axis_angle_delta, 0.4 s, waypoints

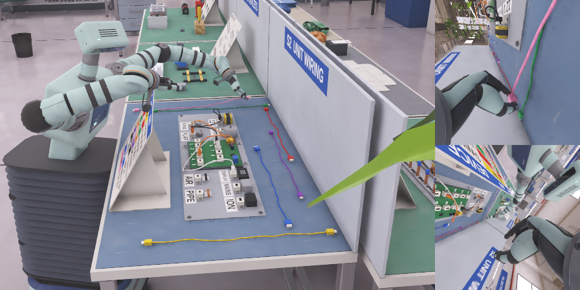R 510 -230 1151, 77 56 -31, -60 80 -5, 20, tips 13 17 104, 13 62 105, 6 37 63. L 636 548 849, 67 14 -73, -26 96 -5, 7, tips 12 -25 104, 13 -53 105, 5 -36 54. Base. Camera 907 -1742 1660, -16 89 -42, 99 17 -2

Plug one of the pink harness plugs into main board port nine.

right position: 0.0 0.0 0.0; rotation: 0.98 0.15 -0.12 0.1; gripper: 2.0; thumb: 0.0 0.0 0.0; index: 0.0 0.0 0.0; middle: 0.0 0.0 0.0
left position: 0.8 -10.3 5.5; rotation: -0.73 0.17 -0.66 13.2; gripper: 0.0; thumb: 0.2 -1.1 -0.3; index: 0.1 1.1 -0.3; middle: 0.0 -0.2 -0.1
base: 0.0 0.0 0.0
